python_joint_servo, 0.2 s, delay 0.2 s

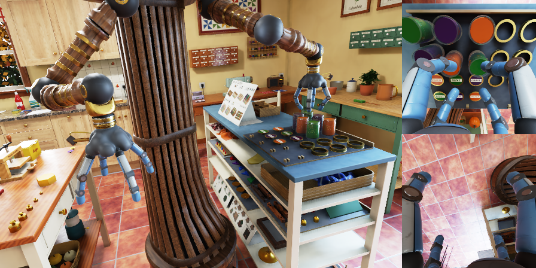R joints -62 -49 69 123 45 -98 -81, 376 -508 154, 0 0 -100, 0 100 0, 195, tips 0 -110 179, 109 0 179, 0 109 179, -109 0 179. L joints -21 71 110 109 -65 -78 102, 497 531 176, -1 0 -100, 96 28 0, 74, tips 0 47 179, 47 0 179, 0 -47 178, -47 0 179. Torso joints 642. Base. Camera 1030 -733 505, -71 62 -33, 68 73 -9
right.servo_j([-1.079, -0.847, 1.205, 2.143, 0.785, -1.704, -1.406])
right.gripper.move(0.195)
right.move_thumb(0.000, -0.110, 0.179)
right.move_index(0.109, 0.000, 0.179)
right.move_middle(0.000, 0.109, 0.179)
right.move_ring(-0.109, 0.000, 0.179)
left.servo_j([-0.361, 1.240, 1.923, 1.898, -1.138, -1.362, 1.781])
left.gripper.move(0.074)
left.move_thumb(0.000, 0.047, 0.179)
left.move_index(0.047, 0.000, 0.179)
left.move_middle(0.000, -0.047, 0.178)
left.move_ring(-0.047, 0.000, 0.179)
torso.move(0.642)
base.move(0.000, 0.000, 0.000)

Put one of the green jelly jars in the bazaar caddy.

right.servo_j([-1.078, -0.847, 1.204, 2.145, 0.784, -1.704, -1.405])
left.servo_j([-0.393, 1.233, 1.940, 1.842, -1.134, -1.329, 1.855])
left.gripper.move(0.075)
left.move_middle(0.000, -0.048, 0.178)
